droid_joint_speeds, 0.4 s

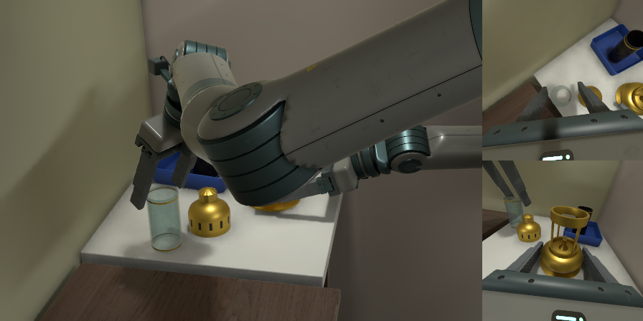R joints -8 10 -18 103 -22 -25 -149, 602 -170 29, 93 11 -35, 11 -99 0, 99. L joints 61 18 -81 82 45 -66 44, 729 14 100, 41 -17 -89, -39 -92 0, 78. Torso joints 853. Base. Camera 239 948 675, 31 -84 -45, -94 -33 -4

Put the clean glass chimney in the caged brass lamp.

[0.00, 0.00, 0.00, 0.00, 0.00, 0.00, 0.00, 0.31, 0.06, 0.06, 0.04, 0.15, 0.05, -0.12, 0.03, 0.39, 0.000, 0.000, 0.000, 0.000]
